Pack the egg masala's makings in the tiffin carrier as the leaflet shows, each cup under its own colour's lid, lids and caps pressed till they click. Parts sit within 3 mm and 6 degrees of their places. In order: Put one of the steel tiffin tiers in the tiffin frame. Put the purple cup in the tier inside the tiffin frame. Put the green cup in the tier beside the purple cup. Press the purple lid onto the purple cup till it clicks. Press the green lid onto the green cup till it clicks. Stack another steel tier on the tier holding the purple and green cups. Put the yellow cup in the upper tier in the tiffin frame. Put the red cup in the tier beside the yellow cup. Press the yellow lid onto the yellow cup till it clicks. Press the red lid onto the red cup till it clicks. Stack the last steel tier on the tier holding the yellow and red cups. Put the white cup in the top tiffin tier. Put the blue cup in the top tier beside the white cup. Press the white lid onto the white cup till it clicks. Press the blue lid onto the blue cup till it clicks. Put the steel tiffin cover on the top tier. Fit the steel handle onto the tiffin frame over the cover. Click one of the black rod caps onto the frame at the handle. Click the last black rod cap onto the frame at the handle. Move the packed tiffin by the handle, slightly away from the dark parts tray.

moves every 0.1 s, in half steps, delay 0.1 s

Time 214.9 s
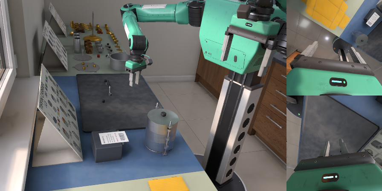C527 R505640553500600500434500425034e493567643 L575557415500600500441500581110e663530402

R447516601501524502500
R446516599500524500500
R447516601500524500500
R446514599501524502500
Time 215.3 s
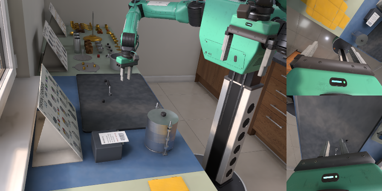C527 R493643574500600500422500438034e504562663 L575557416500600500441500581110e663530402

R446516599501524502500
R448518598500522500500
R448522598500522500500
R449528595500524500500
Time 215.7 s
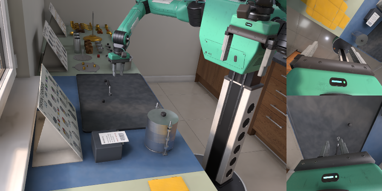C527 R481647595500600500412500452034e514556674 L575557416500600500441500581110e663530402

R448536593501524502500
R456546581501522502500
R465556567500520500500
R478554546500516500500
